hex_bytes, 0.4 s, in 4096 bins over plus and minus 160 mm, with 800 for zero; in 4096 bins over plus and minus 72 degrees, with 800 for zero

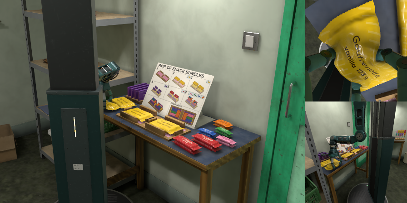R -294 701 1855, 0 100 0, 97 0 -25, 70, tips 0 -48 152, 36 21 152, -35 20 152. Base. Camera 730, 0 34 94, 100 -1 0

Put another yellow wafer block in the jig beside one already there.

8008007538008008009ED8007F280681A80D8087F1801804800800800
